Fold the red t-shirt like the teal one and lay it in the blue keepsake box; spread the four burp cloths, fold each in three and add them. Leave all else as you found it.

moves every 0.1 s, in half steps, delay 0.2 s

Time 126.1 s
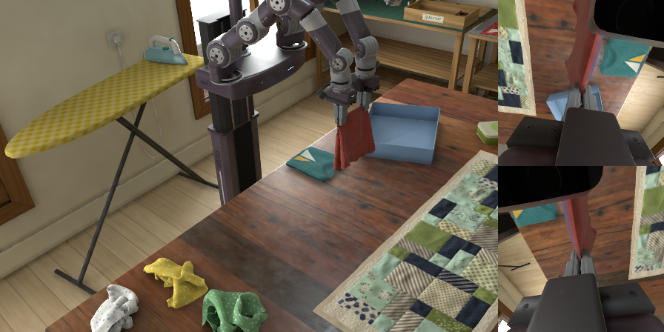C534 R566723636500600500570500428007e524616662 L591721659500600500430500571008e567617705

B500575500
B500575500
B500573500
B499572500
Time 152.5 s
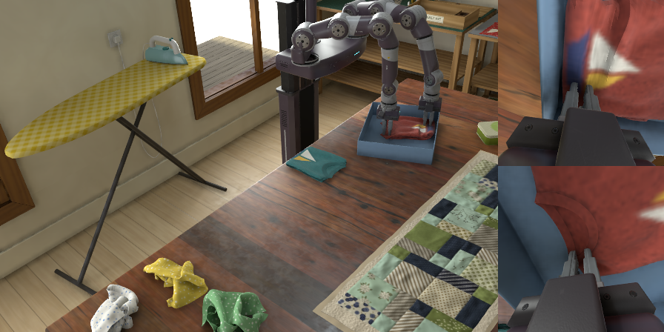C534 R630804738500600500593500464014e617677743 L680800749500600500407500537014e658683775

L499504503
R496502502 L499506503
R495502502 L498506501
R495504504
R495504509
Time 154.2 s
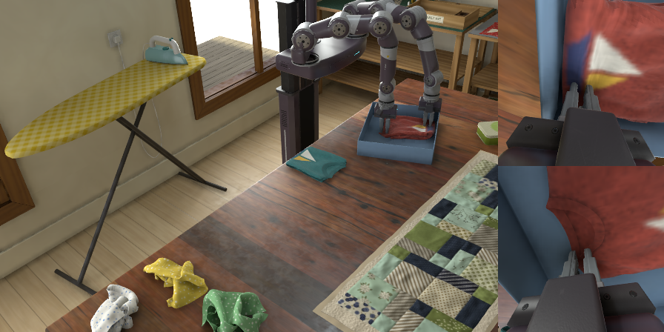C534 R628804744500600500593500464014e618677747 L680801749500600500407500537014e658684775

hold
R498484501 L499486503
R498468501 L498470501
R500456500 L498460501
R498452501500502500500 L496454502500498500500
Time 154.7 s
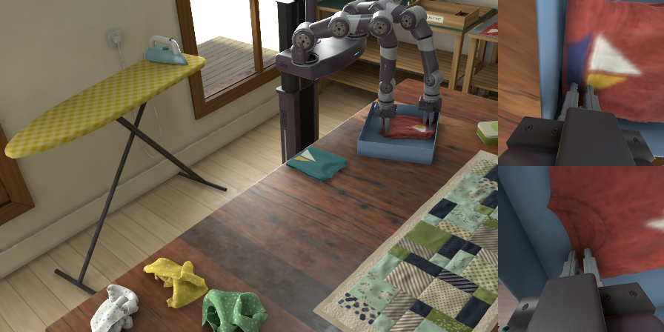C534 R628802744500600500593500464014e617674747 L680799749500600500407500537014e658681775

R495444494500512500500 L495444509500492500500
R491438484500522500504 L493438514500484500504
R484430474500526500500 L489432525500480500500
R479428468500528500506 L486430533501480502506
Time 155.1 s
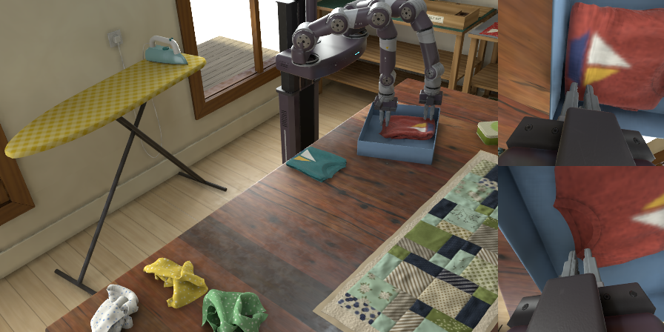C534 R628791743500600500591500458014e614663746 L680789750500600500406500533014e657670777

R475436463501528502500 L485438535501480502500
R472448462501528502500 L484450538501480502500
R469462466501530502500 L486464537500478500500
R467474471500534500503 L490476535500474500503
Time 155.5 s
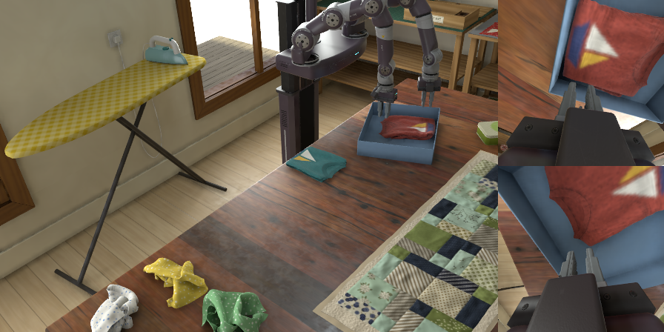C534 R624778736500600500581500441020e606651742 L677776756500600500402500519020e655657783

R463480475500536500500 L490480535503474501500
R462480478498536501500 L490482535503474501500
R459480477498536501500 L492482536500474500500
R455482478500536500503 L492484536500472500503
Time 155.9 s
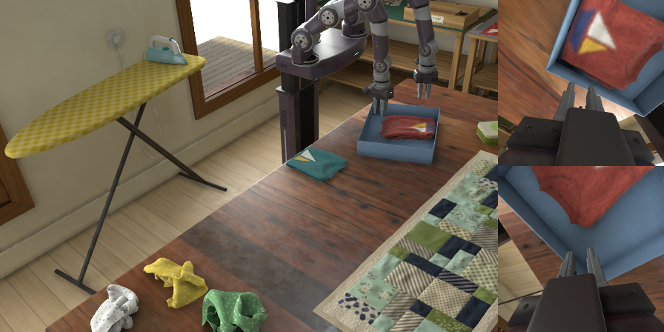C534 R618773730500600501566500425023e601647738 L675772763500600500400500503023e654652786

R452484480500536500500 L491486539500472500500
R448486482501536502500 L491486539500474500500
R446488482501534502500 L494488540500474500500
R442488484500534500503 L494490540503474501503
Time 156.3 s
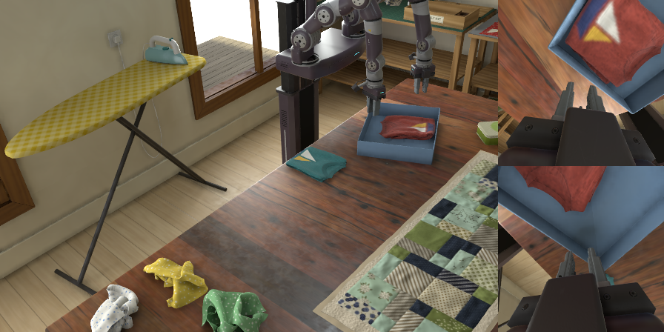C534 R609769726501600500544500410026e595643734 L674768770500600500401500483026e654647790

R438490484500536500500 L494490540503474501500
R436492485500536500500 L494490540500474500500
R431494487500536500500 L495492544500472500500
R430494490500534500503e452494480 L495494544500474500503e508494512
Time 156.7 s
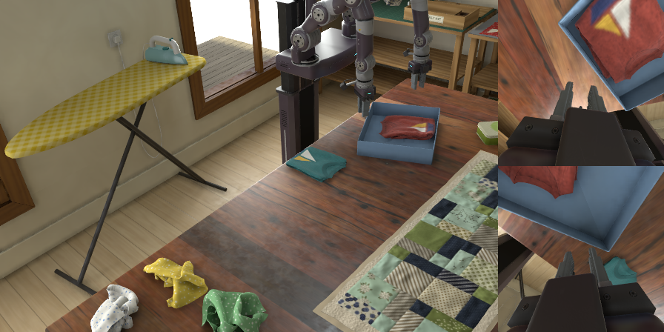C534 R596766721500600500517500401029e586639729 L672766780500600500407500462029e655643796

R424496492500534500500e443498486 L498496545500474500500e514488518
R427500493500532500500e468500492 L497498543500476500500e511494519
R453502497500522500500e463502495 L497498528500484500500e508498512
R478502501
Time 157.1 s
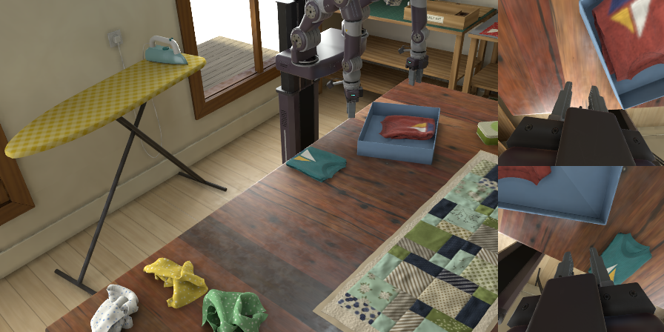C534 R582765718500600500491500400032e575638726 L672765789499600500416499445032e657641800

R495502502
hold
hold
hold
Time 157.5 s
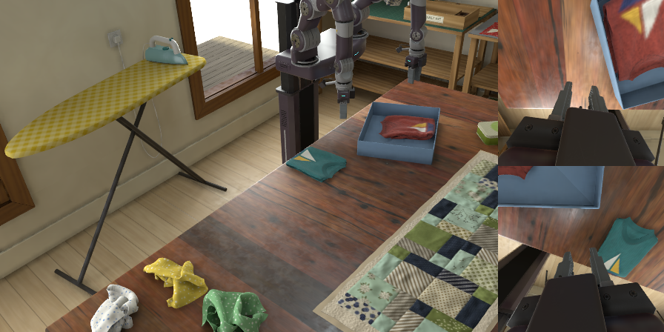C534 R578765718500600500484500401032e572638726 L671765791500600500419500441032e658641801

L499498503
hold
L501500502
hold
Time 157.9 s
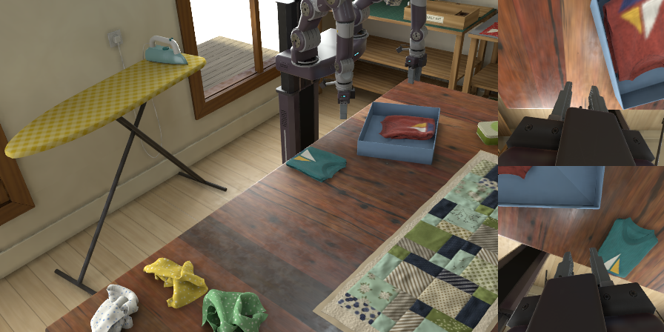C534 R578765718500600500485500401032e572638726 L672765791500600500419500441032e658641801

hold
hold
R524500494500502500497
R548500485500504500500e545502482 Le498500501
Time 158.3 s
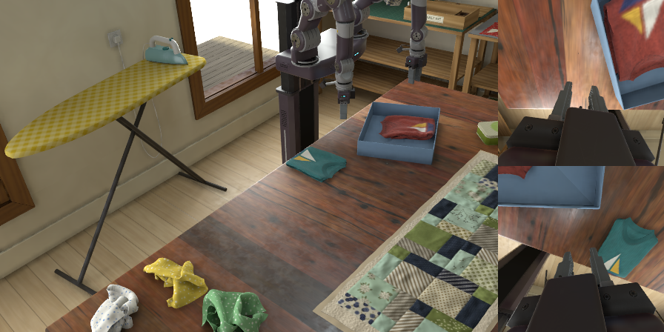C534 R578765718500600500485500401032e572638726 L672765791500600500419500441032e658641801

R562502481500504500500e552504483 Le496502502
R572504479500504500500
R582504477499506498500
R581508479499506498500
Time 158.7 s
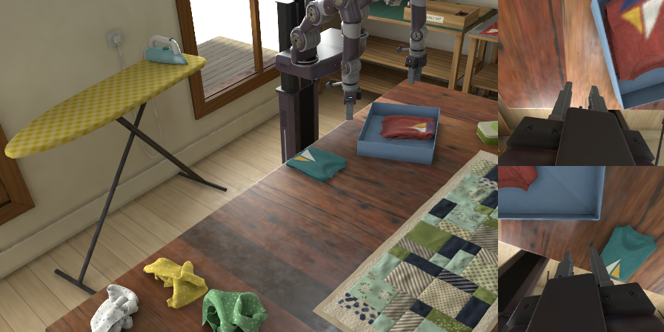C534 R587766715499600501482501402032e582640723 L672766791500600500419500441032e657641801

R578510483499506498491
R573516487499506498500
R568518491499506498497
R562520496499506498500
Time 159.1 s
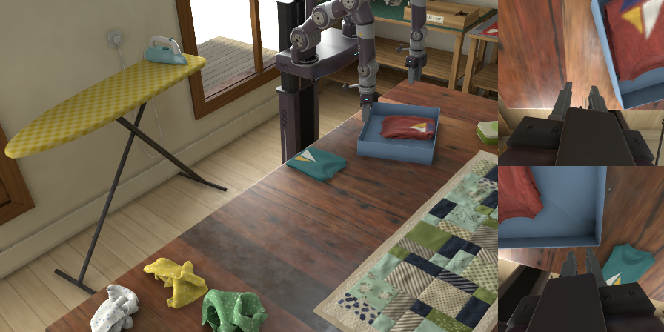C534 R604769711499600501478500402020e590645725 L672765791500600500419500441032e657641801

R554522502499506498497
R545524508499508498500
R539526513499508498500
R534534518499506498500
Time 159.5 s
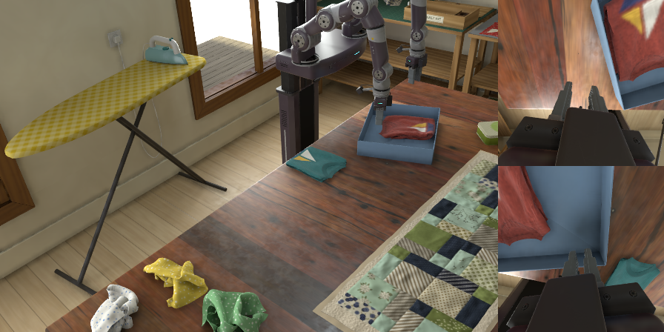C534 R617774711499600500474500404014e597651726 L672765791500600500419500441032e657641801

R532544523501506497500
R531556525501506497500
R527562525500508500497
R523562522500508500500
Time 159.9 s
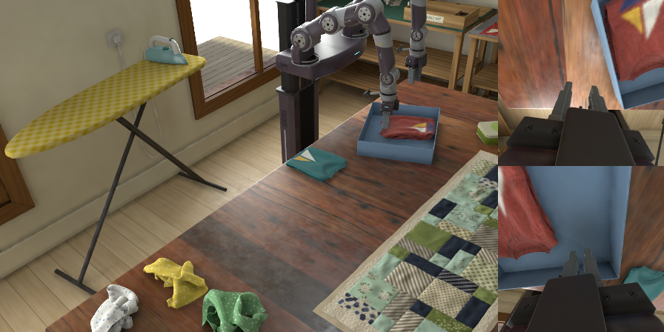C534 R624782715500600500469500405014e604660728 L672765791500600500419500441032e657641801

R517556519499506498500
R510548513499504498500
R505540506
R502534505
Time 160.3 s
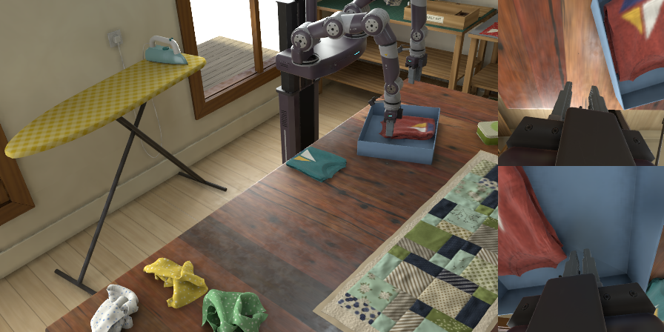C534 R629795719499600500464500407011e610672730 L672765791500600500419500441032e657641801

R500528504
R500524504
R498520505
R497512503
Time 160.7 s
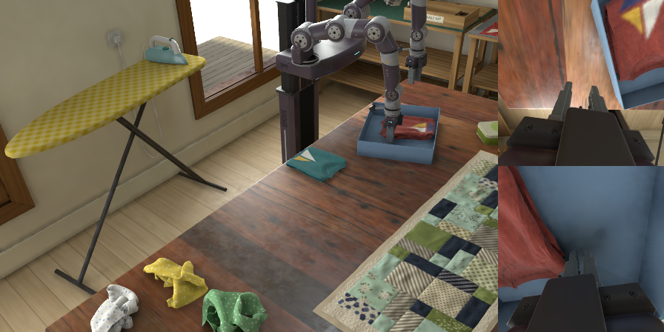C534 R629802720499600500463500407011e611678730 L672765791500600500419500441032e657641801

hold
hold
hold
hold
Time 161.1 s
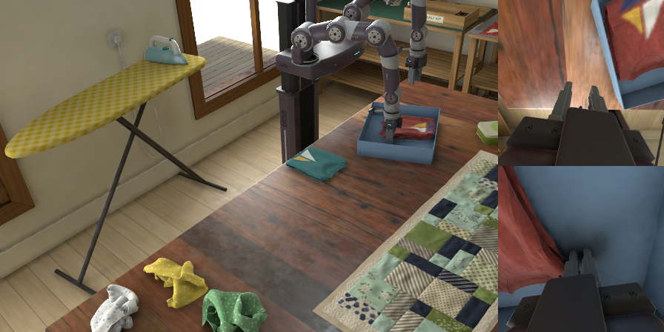C534 R629805720500600500464500407011e612680730 L672765791500600500419500441032e657641801

hold
R499498498
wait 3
R501498508
R504498514
R505498515
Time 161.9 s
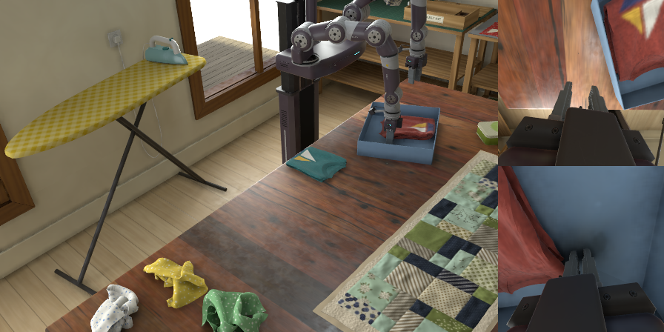C534 R629805720500600500463500407011e612680730 L672765791500600500419500441032e657641801

R503498516
R504498518
R506498517
R505498515
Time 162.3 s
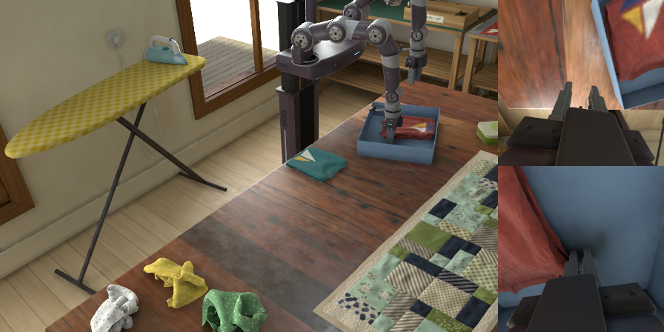C534 R631805723500600500463500407011e613680732 L672765791500600500419500441032e657641801

R505498515
R505498515
R505498515
R503500516
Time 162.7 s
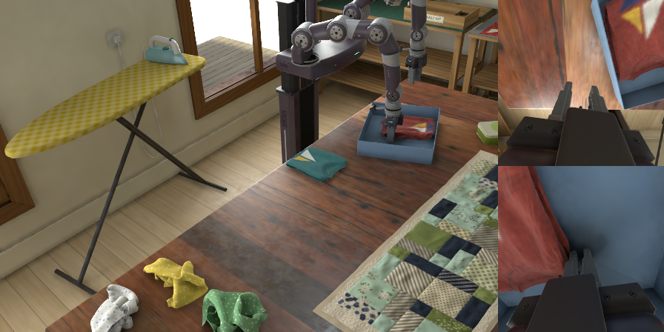C534 R632805727500600500463500407011e614680735 L672765791500600500419500441032e657641801

R503500516
hold
R500498504
hold
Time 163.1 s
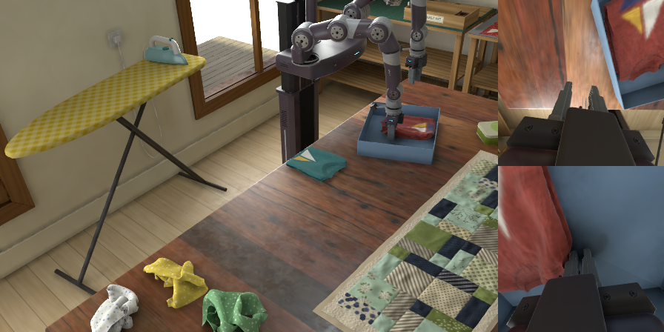C534 R633805730499600500464500407011e615680737 L672765791500600500419500441032e657641801

hold
hold
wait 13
R496494495
R496490491
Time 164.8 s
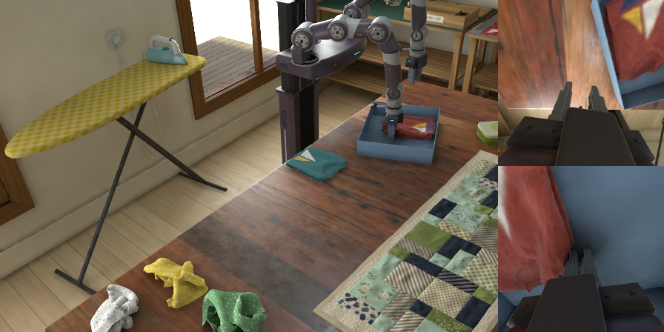C534 R633805730500600500463500407011e615680737 L672765791500600500419500441032e657641801

R494484487
R492478486500500500503
R488462483500502500500
R485448481500504500503
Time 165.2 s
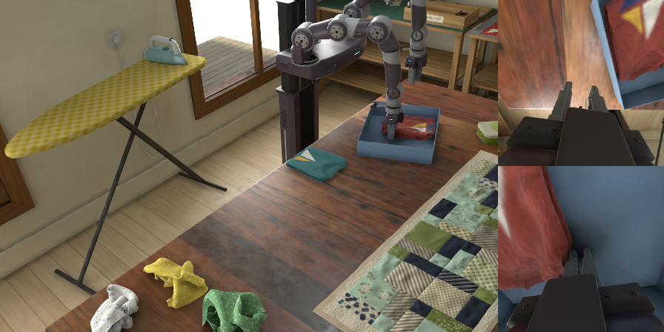C534 R632802727500600500464500407014e614677736 L672766791500600500419500441032e657641801

R483430477
R480420476500504500503
R477418473500504500500
R473428473500504500504
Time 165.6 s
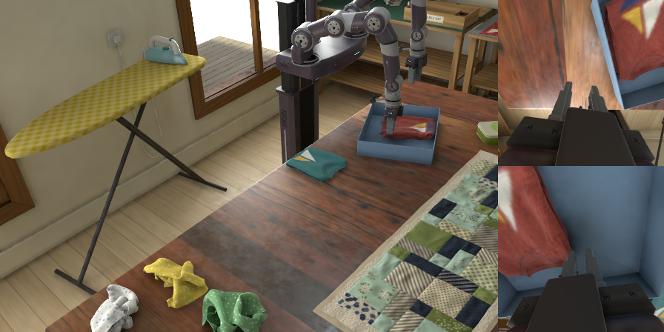C534 R629788723500600500461500408020e609664733 L672766791499600500419499441032e657641801

R466442473501506502500
R461454476501508502504
R451460478500510500500
R440464483500510500504
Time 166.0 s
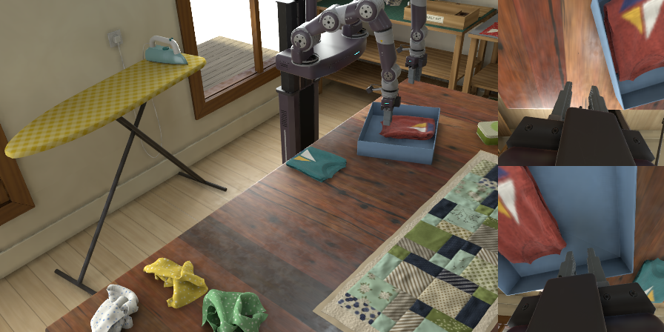C534 R623776717500600500457500410028e601653731 L672765791499600500419499441032e657641801

R429468488501510502500
R422470491501510502504
R413474493498510501500
R406478496498510501504
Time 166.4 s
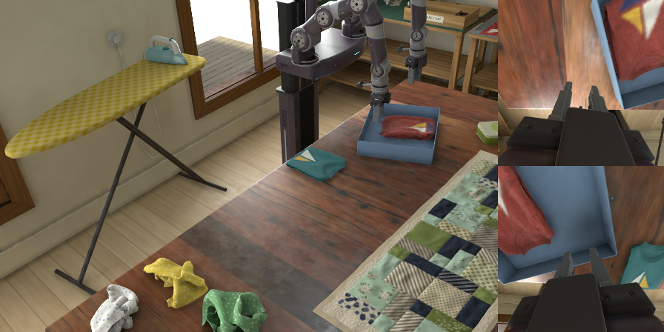C534 R610769714500600501451501413036e592645728 L672765791500600500419499441032e657641801

R398486497501510502500
R401492498501508502500
R434496499
R474498501 L498498501
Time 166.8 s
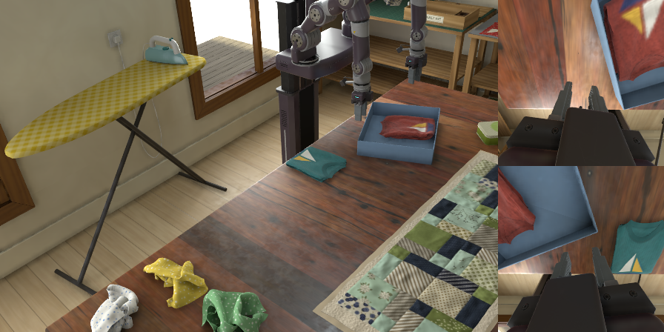C534 R590765713500600500445500416040e580639724 L672765791500600500419499441032e657641801

hold
R499500503500502500500
hold
R498498501500500500500
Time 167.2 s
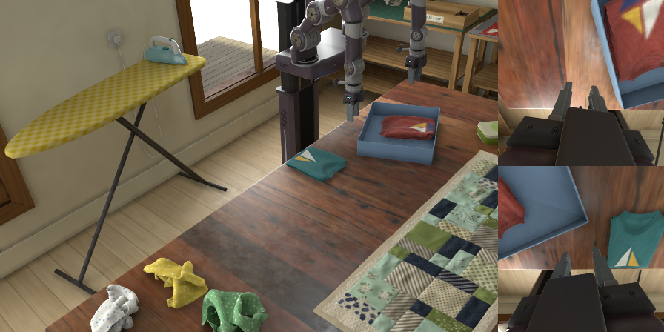C534 R587765713500600500444500417040e578639723 L672765791500600500419500441032e657641801

hold
hold
hold
B500498500
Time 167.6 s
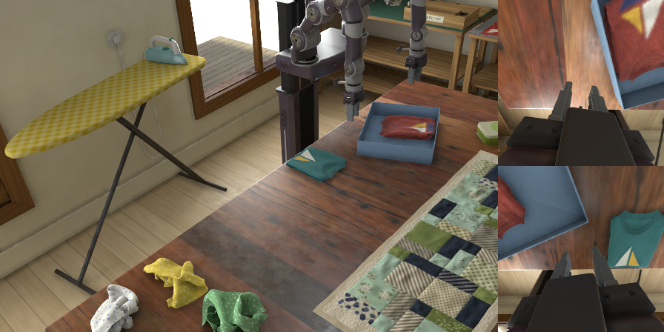C534 R587765713500600500444500417040e578639723 L672765791500600500419500441032e657641801

B500493500
B500488500
B500483500
B500478500
B500473501
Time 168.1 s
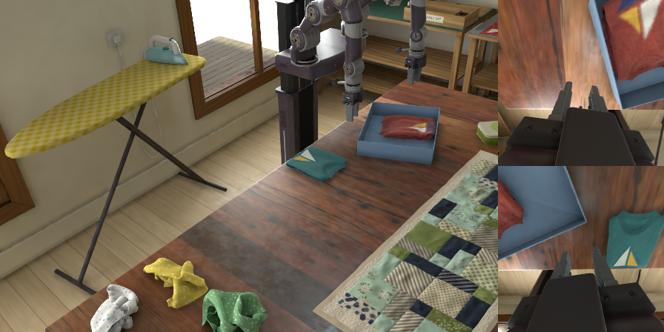C534 R585765711500600500444500417040e577639721 L670766789499600500419499441032e656641799

B500469501
B500464500
B500460500
B500455500
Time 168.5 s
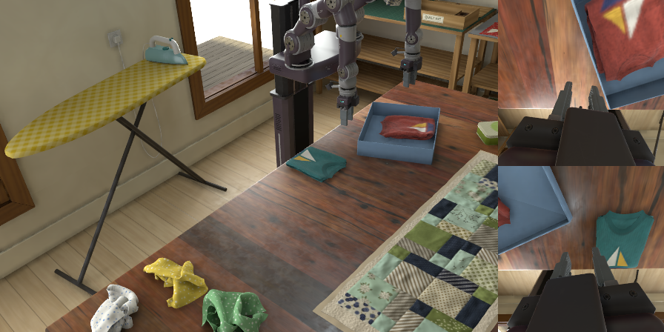C534 R577765702500600500445500417040e567639710 L661765780499600500419499441032e645641789

B500451501
B500447501
B500444501
B500440500
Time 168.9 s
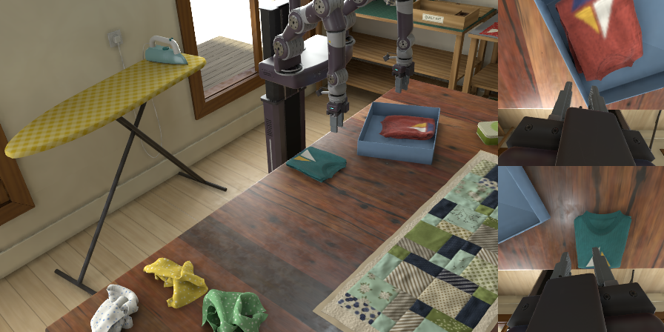C534 R565765690500600500445500417040e557639700 L650766768499600500419499441032e635641779

B500438500
B500435500
B501432501
B501429501
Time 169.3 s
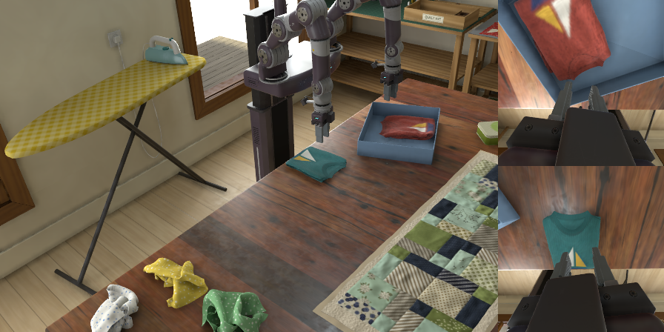C534 R548765672500600500445500417040e540639682 L633765751500600500419500441032e618641761

B500427501
B500426501
B500424501
B500423500
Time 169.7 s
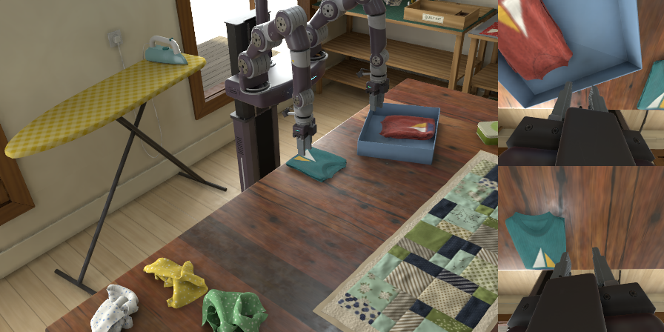C534 R528765651500600500445500417040e520639661 L613765729499600500419500441032e598641740

B500422500
B500422501
B500422501
B500422501
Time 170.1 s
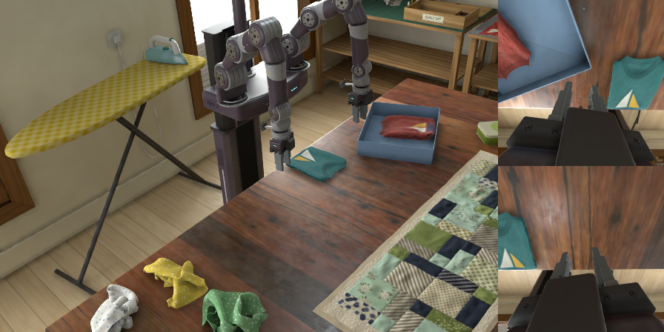C534 R503765625500600500445500416040e492639632 L587765703500600500420500441032e570641711

B500424501
B500425501
B500425500
B500427500
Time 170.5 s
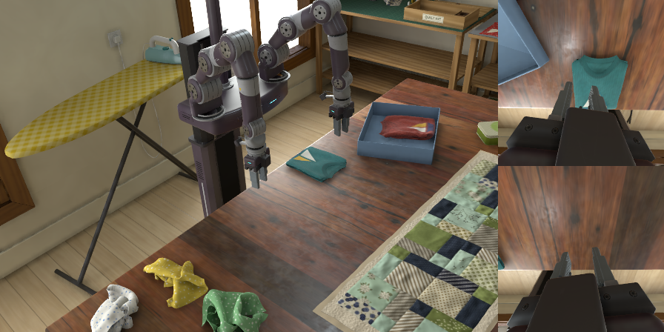C534 R481765601500600500445500416040e470639608 L565765680500600500420500440032e548641687

B501428501
B501431501
B500434501
B500437501
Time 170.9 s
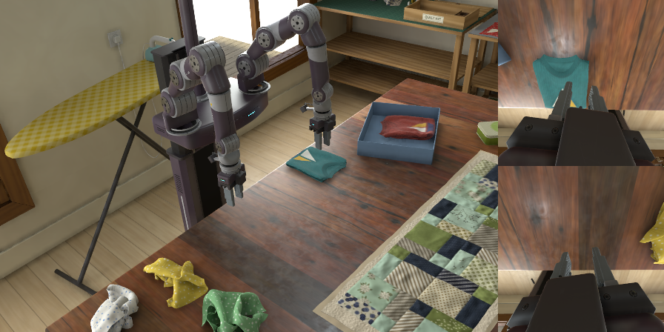C534 R460765578500600500446500416040e449639586 L544765657500600500420500440032e527641665

B500439501
B500442500
B500446500
B500448500
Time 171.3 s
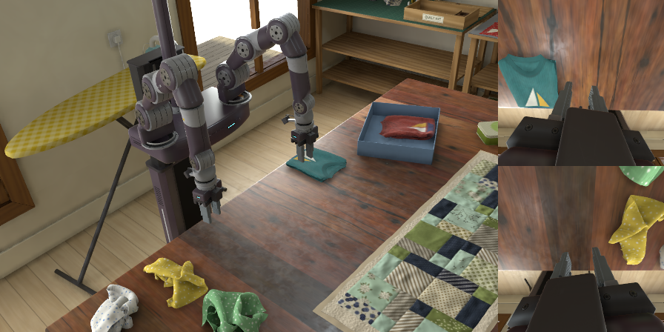C534 R442765559500600500446500416040e432639567 L526765638500600500420500440032e510641647

B500453501
B500457501
R500498504 B500463500
B500467500
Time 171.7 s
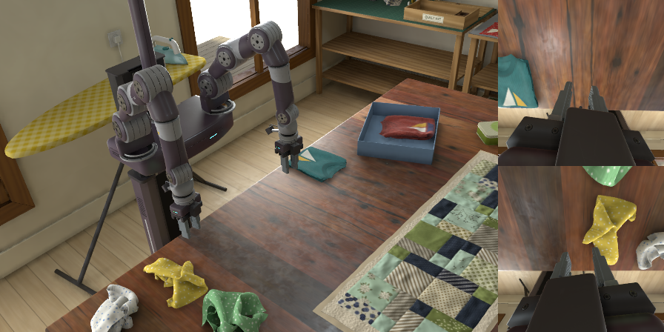C534 R428765544500600501446501416040e418639552 L511765623500600500420500440032e496641632

B500471500
B500475500
B500480500
B500486500
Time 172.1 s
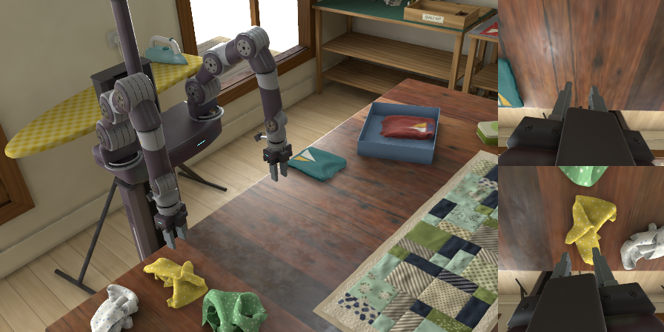C534 R419765534500600500446500416040e409639543 L502765613500600500420500440032e487641623

B500491500
hold
hold
hold
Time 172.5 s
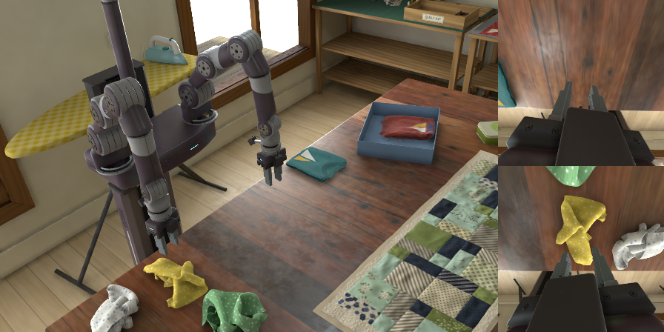C534 R415765530500600501446501416040e407639540 L498765609500600500420500440032e484641620

hold
hold
hold
R502518514500512500500
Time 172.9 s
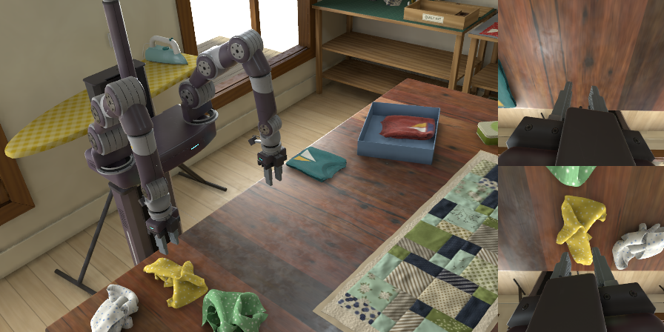C534 R415765530500600500446500416040e407639540 L499765610500600500420500440032e484641620

R508536527500526500500e523534503 Le502500499
R510546533500532500500e516546517 Le504500498
R509546531499534498500e506548528 Le505500498
R508544532499534498500
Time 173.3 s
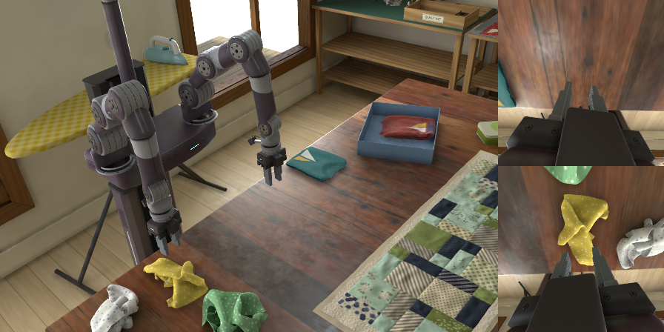C534 R416769533500600501439500421040e409642540 L499765609500600500420500440032e484641620

R508544532499534498500
R507542530502534499500
R506540528502534499500
R507538525500530500500
